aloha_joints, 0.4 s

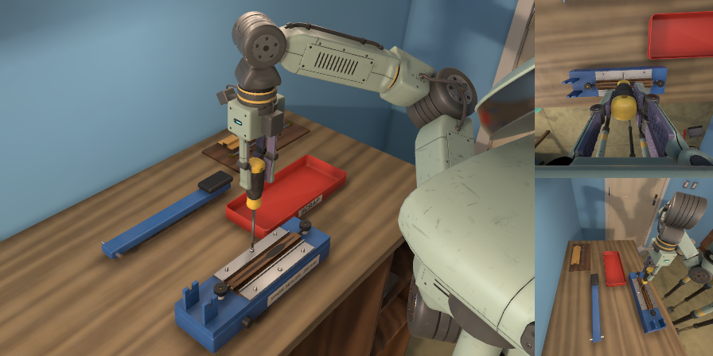R joints 43 117 -59 106 126 -108 -117, 580 130 248, 0 0 -100, 25 -97 0, 31. Torso joints 604. Base. Camera -90 548 793, 68 -45 -57, -53 -85 4
[0.746, 2.045, -1.035, 1.851, 2.207, -1.890, -2.050, 0.26, 0.604, 0.000, 0.000, 0.000]

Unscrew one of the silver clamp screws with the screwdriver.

[0.770, 2.076, -1.051, 1.854, 2.230, -1.858, -1.194, 0.18, 0.605, 0.000, 0.000, 0.000]
